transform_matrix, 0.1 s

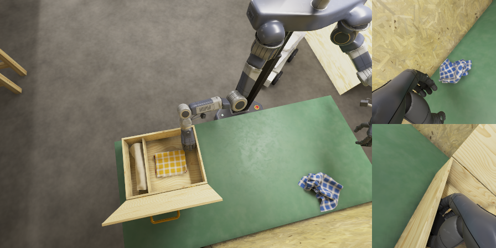R 325 -624 902, 0 0 -100, 100 -5 0, 38, tips 15 20 124, 21 72 125, 4 74 125, -12 67 122, -27 88 110. L 554 167 1123, 0 0 -100, -94 33 0, 46, tips 15 -16 124, 21 -77 125, 4 -77 125, -13 -78 122, -28 -80 109. Base. Camera 672 -732 2060, -38 9 -92, 24 97 0
right matrix: 0.046 0.999 0.003 0.325 0.999 -0.046 -0.001 -0.624 -0.001 0.003 -1.000 0.902; gripper: 0.038; thumb: 0.015 0.020 0.124; index: 0.021 0.072 0.125; middle: 0.004 0.074 0.125; ring: -0.012 0.067 0.122; little: -0.027 0.088 0.110
left matrix: -0.334 -0.943 -0.002 0.554 -0.943 0.334 0.002 0.167 -0.002 0.003 -1.000 1.123; gripper: 0.046; thumb: 0.015 -0.016 0.124; index: 0.021 -0.077 0.125; middle: 0.004 -0.077 0.125; ring: -0.013 -0.078 0.122; little: -0.028 -0.080 0.109
base: 0.000 0.000 0.000

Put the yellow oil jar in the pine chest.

right matrix: 0.047 0.999 0.004 0.326 0.999 -0.047 -0.001 -0.624 -0.001 0.004 -1.000 0.899; gripper: 0.023; thumb: 0.016 0.039 0.120; index: 0.020 0.060 0.122; middle: 0.004 0.066 0.123; little: -0.027 0.089 0.109
left matrix: -0.334 -0.943 -0.002 0.554 -0.943 0.334 0.001 0.167 0.000 0.002 -1.000 1.123; index: 0.021 -0.078 0.125; middle: 0.004 -0.078 0.125; little: -0.027 -0.079 0.109
